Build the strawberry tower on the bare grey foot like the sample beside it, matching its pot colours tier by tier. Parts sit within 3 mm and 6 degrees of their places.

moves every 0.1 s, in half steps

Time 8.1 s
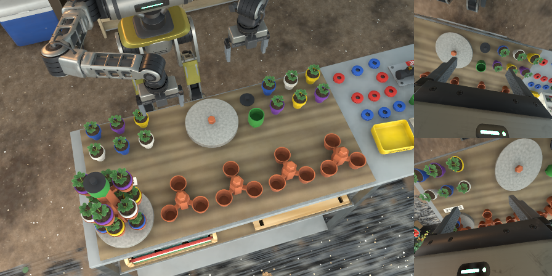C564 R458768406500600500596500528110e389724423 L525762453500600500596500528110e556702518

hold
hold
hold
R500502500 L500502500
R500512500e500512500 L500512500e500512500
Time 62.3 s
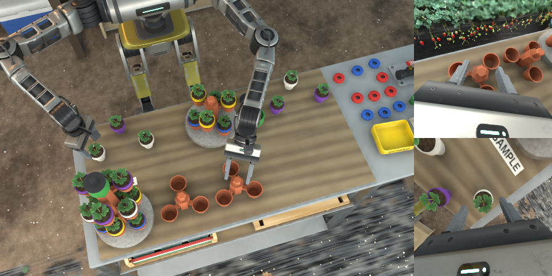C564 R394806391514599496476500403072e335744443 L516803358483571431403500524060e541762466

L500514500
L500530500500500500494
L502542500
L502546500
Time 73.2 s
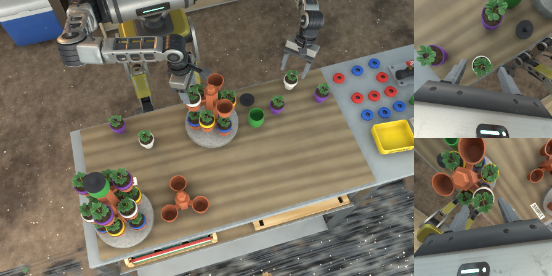C564 R479767420514599497475500403065e400719427 L572805465483594470413500549072e566748552

R451514520500504496500
R437532525498508494500
R425550527496512492500
R419560523496514490506
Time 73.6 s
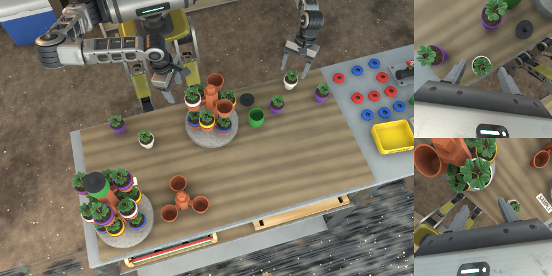C564 R465775426518598494469500405065e385719427 L572805465483594470413500549072e566748552

R420568503498514490500
R423572479496514490500
R430572457496516490500
R434572441494516490500
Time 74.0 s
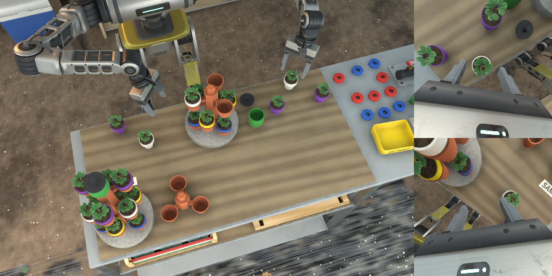C564 R449790420526596489458500409071e365728427 L572805465483594470413500549072e566748552

R443568431494514490500e433542515
R451560432496512492500 Le502506500
R463546440496508494500
R472536453498504498500
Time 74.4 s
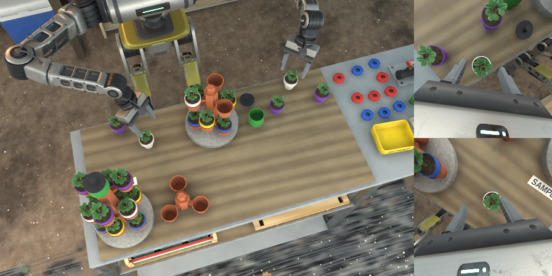C564 R439802407530594484452501412071e354737430 L572805465483594469413500549072e566749552

R481524467
R491514480498502500500
R496506490
hold
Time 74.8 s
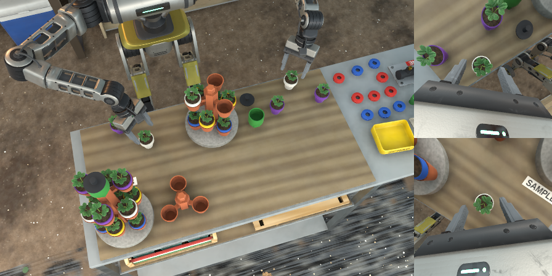C564 R437805403530594483451500413071e352739431 L572805465483594470413500549072e566749552

hold
hold
R500506502
R500516502
R500530502502500500500
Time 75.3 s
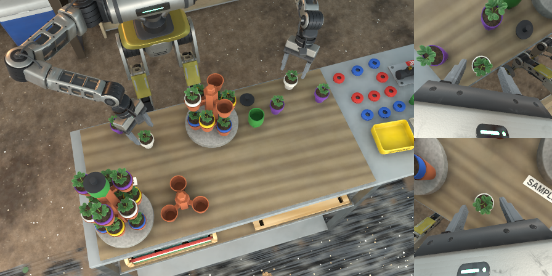C564 R437807403530594483451500413071e352740430 L572805465483594470413500549072e566749552

R500540502502498500500
R500544502
R500540500
R500528500
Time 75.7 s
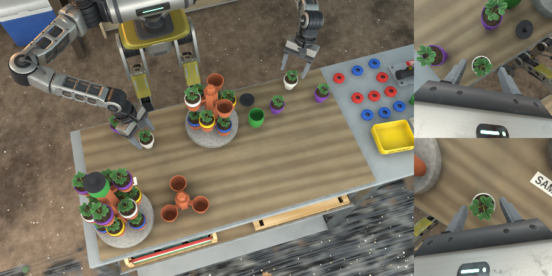C564 R437816403530594484452501412071e353743429 L572805465483594470413500549072e566749552

R500518500
R500508500
R500502500500500500477
hold
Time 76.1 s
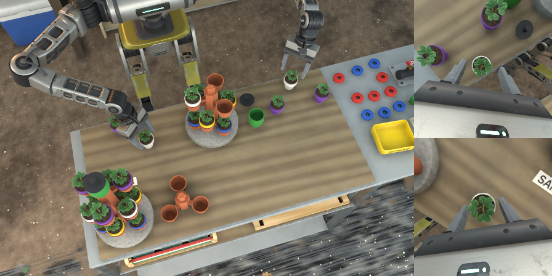C564 R437817403530594484452501412054e354745429 L572805465483594470413500549072e566749552

hold
hold
R500498500
R500488500500500500495
R500476500
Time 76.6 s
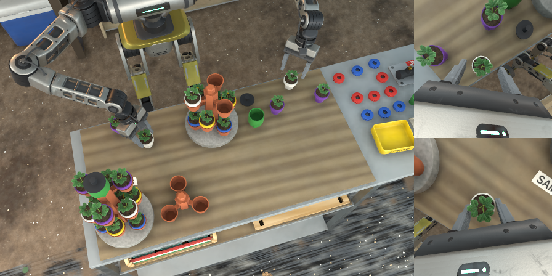C564 R437816403530594484452501412053e354744429 L572805465483594470413500549072e566749552

R502454500e500472504
R506430498
R516408493500496500500
R529398487500494500500
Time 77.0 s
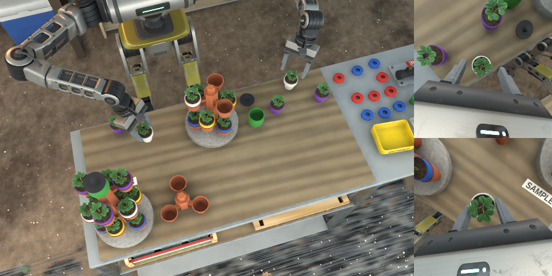C564 R439800402530594484453501412053e354738430 L572805465483594470413500549072e566748552

R547398480500492500500
R565406471500490500500
R582422463500488500500
R594440460500488500500
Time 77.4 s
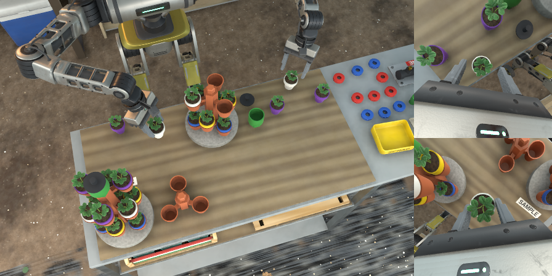C564 R454781396531594487460501408053e366730426 L572805465483594470413500549072e566748552

R604452466498490500500
R611454477498490500500e612476491
R612454497498490500500
R611452519498490498500
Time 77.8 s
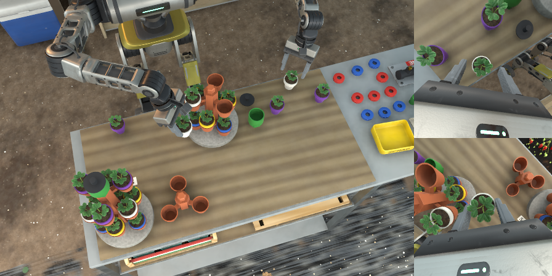C564 R475773392531594489467500406053e390726424 L572805465483594470413500549072e566749552

R604454543500490498500
R598456558500490498500
R589464564498492500500
R579472563498494500500
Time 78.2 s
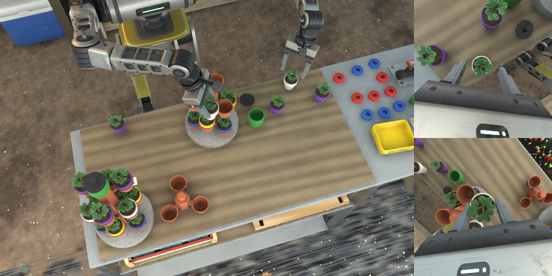C564 R498763405533594491474500403053e409722428 L572805465483594470413500549072e566749552

R564486555500496500500
R550500542
R531510525
R513514513500498498500
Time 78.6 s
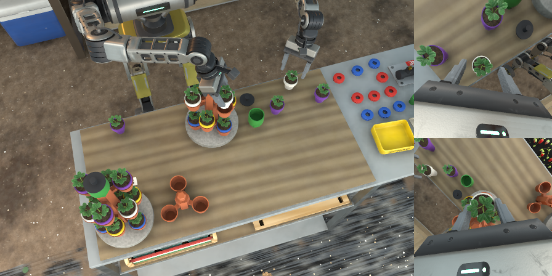C564 R507763413533594492475500403053e419721432 L572805465483594470413500549072e566749552

R502512504
hold
R500500498
hold
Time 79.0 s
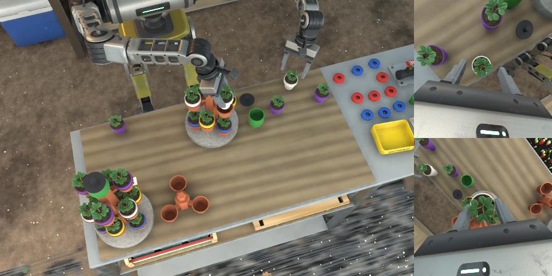C564 R507764413533594492476500403053e419722432 L572805465483594470413500549072e566749552

R500500500
R500508500 L500506500
R500516498 L502516500
R498528498 L502530500502500498500
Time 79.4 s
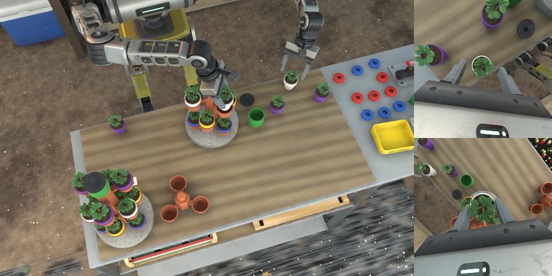C564 R507766413533594492476500403053e419723431 L572808465483594470413500548072e566749552

R498534500 L502538500
R500536500 L500542500
R500534500 L502538502
R500524500 L502528500
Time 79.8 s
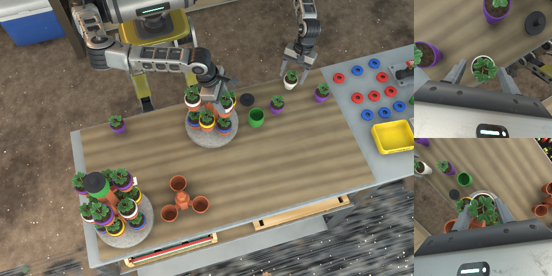C564 R507774413533594492476500403053e418726430 L573816465484594470413500549072e566749551

R500516500 L500518500
R500508500 L500508500
R500502500500500500513 L500502500500500500477
R500500500
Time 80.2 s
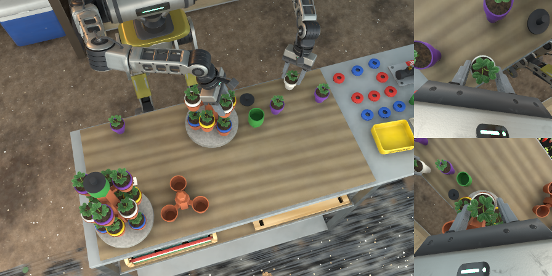C564 R507775413533594492476500403066e418727429 L572817465484594470413500549053e567749550

hold
hold
R500498500 L500498500500500500495
R500488500 L500490500
R500474500 L498478500
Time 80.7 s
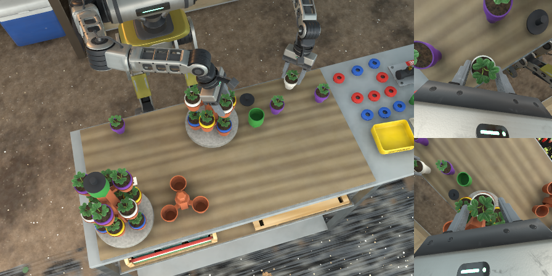C564 R507774413533594492476500403066e418726430 L572817465484594471413500549053e566749550

R500452500 L490460498
R496434494500502500500 L478444493
R487432477500504498500 L461426486
R478444459498506494500 L447416480
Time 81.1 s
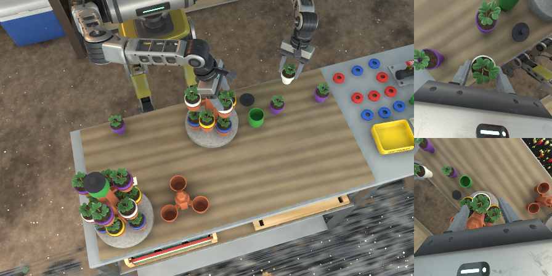C564 R506761410534594491474500403066e418722432 L566803463484594470413501548053e566748551

R469472439496510490500 L437410475
R465500428495514486500 L433410475
R459530418493518482500 L427412475
R456550412491522478494e427528469 L423416473
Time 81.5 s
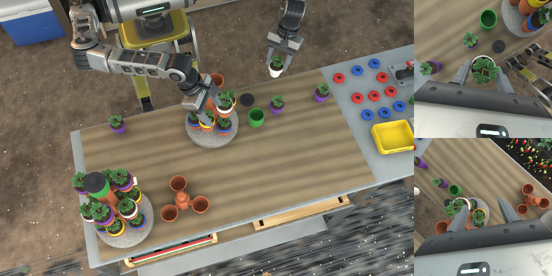C564 R499761396542589484465500406066e408723427 L554786458484594470413501548053e568749545

R454566406491524476500e427534473 L417424468
R454570406489524476500e433542475 L411432466e511494420
R454574406487526475500e439546479 L405444466
R454574406485526475500 L399452464
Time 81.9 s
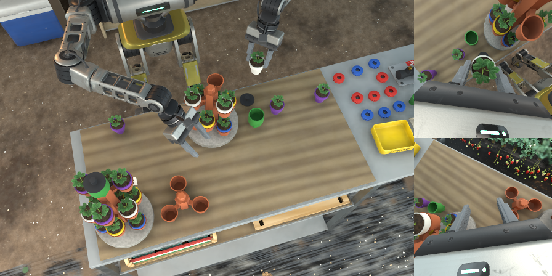C564 R488778374554577467447501415060e394732422 L532770451484594471413501549053e571748528

R454576408483526477500 L396464461
R454576410483524479500 L396472461
R456572414485522481500 L401482466
R459566422487518485500 L411488468e477476419
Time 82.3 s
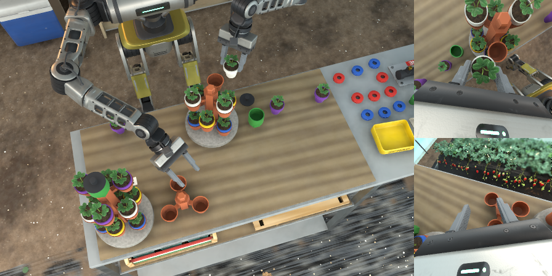C564 R478794355557564449433500426060e387742420 L511765443484594471413501549053e568744506

R467556439490512490500 L429494473e477480435
R474544451 L445496480
R481528467498502498500 L463498486
R491518482 L476498493
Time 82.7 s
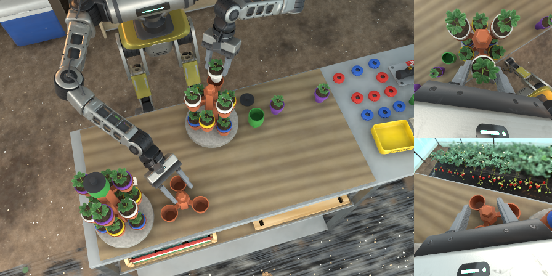C564 R474802346557561445431501428060e387750419 L500764439484594471413500549053e563741494

R494508492 L490498498
hold
L500500500
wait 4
L502502500
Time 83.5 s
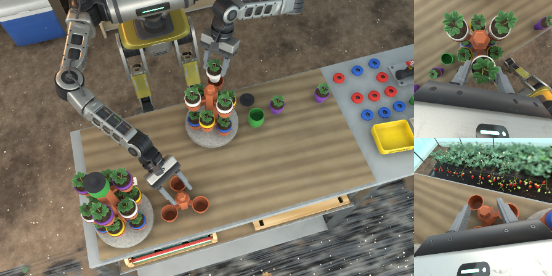C564 R473803345557560445430500428060e387751419 L499764439484594470413500549053e563740492

hold
hold
hold
R500508500500500500506 L500506500
R502516500 L500516500
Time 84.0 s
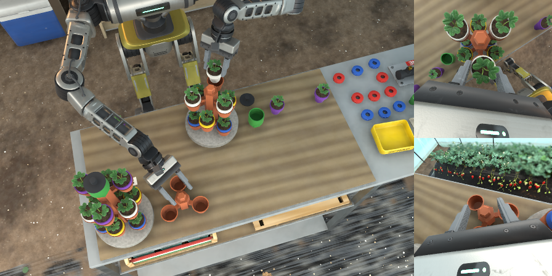C564 R473803345557560445430500428066e387752419 L499765439484594470413500549053e563741493

R502532500500500500494 L500528500
R500542502498500500500 L500534500
R500546502 L500534500
R500540500 L500532500
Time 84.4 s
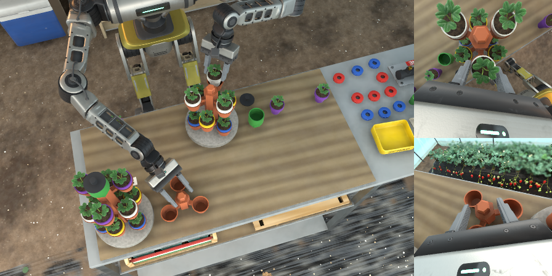C564 R473810345557560444430500428060e388756420 L499770439484594471413500549053e564744494

R500528498 L502524500
R500518500 L500516500
R500508500 L500508500
R500502500500500500474 L500504500500500500513
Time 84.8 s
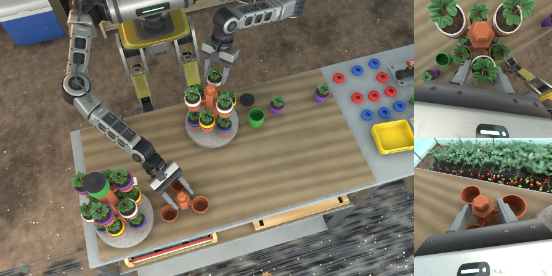C564 R473815345557560444430500428060e390759420 L499775439484594470413500549053e564746494

R500500500
hold
hold
hold
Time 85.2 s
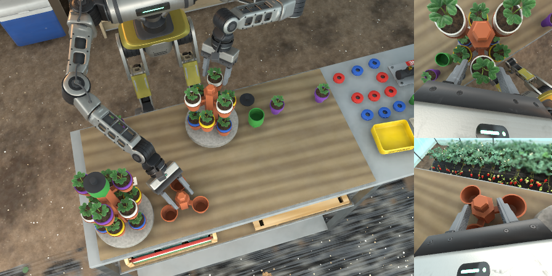C564 R473816345557560444430500428060e390759420 L499775439484594470413500549066e564746495

hold
hold
hold
R500498500 L500498500
R500488500 L500490500
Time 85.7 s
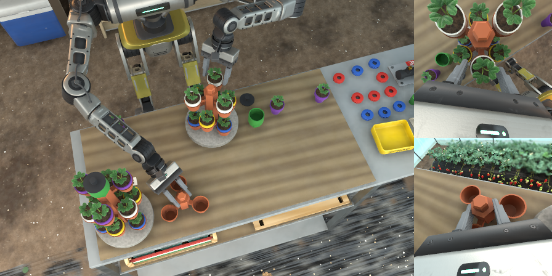C564 R473815345557560444430500428042e390759420 L499775439484594471413500549066e564746494

R500472502500500500490 L500478500
R503446514e488460495 L500460500
R509424528500498500500 L502442500
R514402545500492500500 L516436501
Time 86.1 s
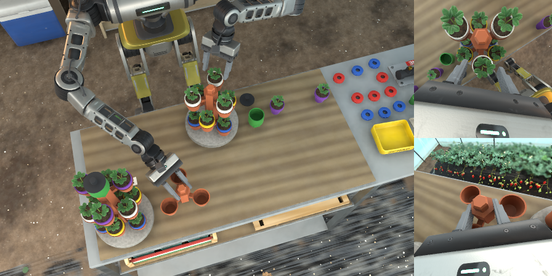C564 R474805348558560444431500428042e387751419 L500767439484594470413500549066e563742493

R520390557500486500500 L534440501
R523382565500480500500 L558460501
R523382569500478500500 L576484497
R525384571500478500500e479442513 L590516496
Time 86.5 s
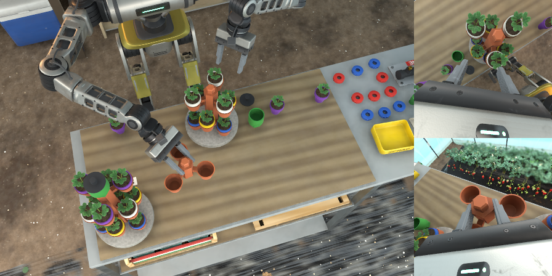C564 R478781361564560452440500420042e380739421 L511758438484594470413500549066e566741499

R527386573500478500500e487444513 L598540498500498500506
R527390579500478500500e491450514 L598558498
R528394585500478500500 L594566498
R532404593500478500500 L588574498
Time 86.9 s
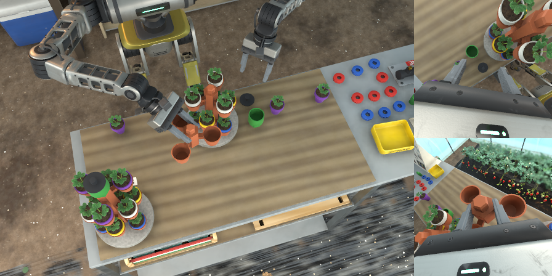C564 R484758378571560462454499411042e377728424 L531769438484594470412500548072e570748513

R534416602502478500500 L586578498
R535438608502478500500 L580582497
R535460612500480500500 L572586499
R537484614500482500500e513468513 L560584499498500500500
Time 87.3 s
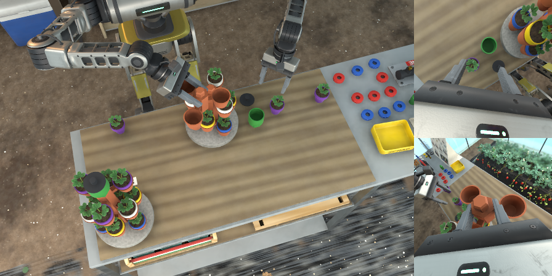C564 R492743404576560475469499405042e379721427 L550789438484594470412500548072e571752523

R535502612500486500500 L548578498
R530516593500490500500 L532566499
R523524571 L518554501
R512524541 L508538500
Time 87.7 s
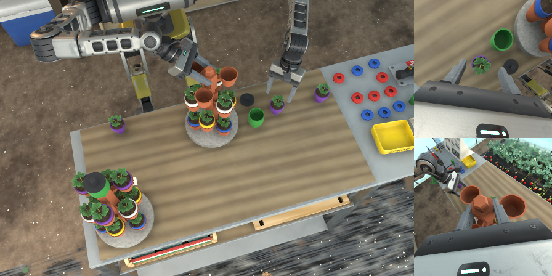C564 R498747422577560480475499403042e383715429 L556803437483594470412500548072e571755526

R505522520 L504524500500500500500
R500514504502498500500
hold
R500498500 L498500498
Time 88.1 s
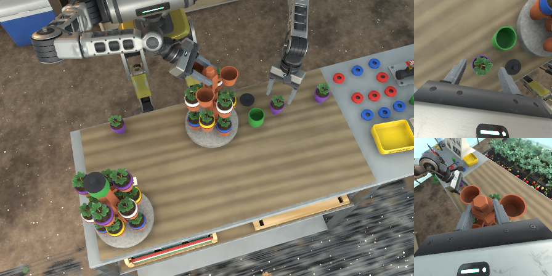C564 R498750423577561481476500403042e384716428 L557805437483594470412500548072e571755526

hold
hold
R500504500498500498500 L500504500
R500508500 L500508500
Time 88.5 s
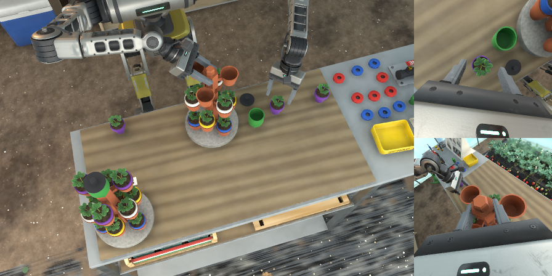C564 R498750424578560480476500403042e384716428 L557806437483594470412500548072e571755526

R500512498 L502518500
R500514498 L502528500
R500518500 L502536500
R500518500 L500538498
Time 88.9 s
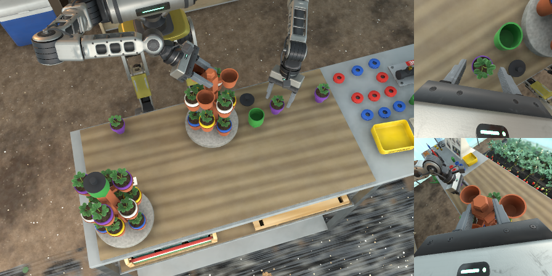C564 R498753423578560480476500403042e384717428 L557812437483594470412500548072e571756526

R500518500 L500534500
R500516500 L500528500e500500496
R500512502 L500518500e500496496
R500508500 L500510500
